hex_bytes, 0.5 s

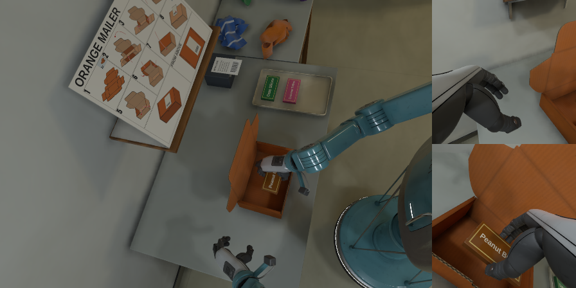R -2 1028 348, -5 100 1, -94 -5 33, 51, tips 15 8 124, 21 74 126, 4 75 125. L -114 941 114, 18 84 52, 94 0 -33, 50, tips 15 -14 125, 21 -79 125, 4 -79 125. Base. Camera 1906, -17 89 41, 98 18 0

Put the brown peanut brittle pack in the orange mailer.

7FD87BB288A67F47E69E68008008008008008008008008008008008008008008007AC800800800800800800800800800800800800
